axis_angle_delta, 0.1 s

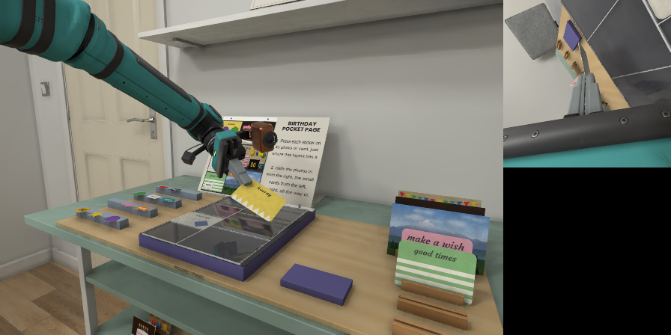R 620 -281 130, -50 -66 -56, 48 32 -82, 0. Camera -8 -464 288, 95 26 -19, 26 -97 0

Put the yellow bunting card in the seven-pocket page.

position: 4.5 6.1 -0.3; rotation: 0.59 0.77 0.26 13.5
